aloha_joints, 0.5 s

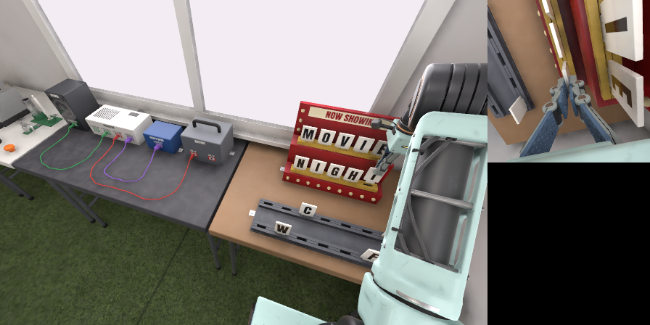R joints 3 50 -17 72 15 59 -112, 629 -133 167, 1 0 -100, 100 0 1, 5. Torso joints 356. Base. Camera -5 161 751, 64 22 -74, 32 -95 0
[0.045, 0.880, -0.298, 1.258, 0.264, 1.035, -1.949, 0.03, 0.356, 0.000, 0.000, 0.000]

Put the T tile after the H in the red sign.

[0.048, 0.888, -0.294, 1.264, 0.264, 1.021, -1.952, 0.00, 0.356, 0.000, 0.000, 0.000]
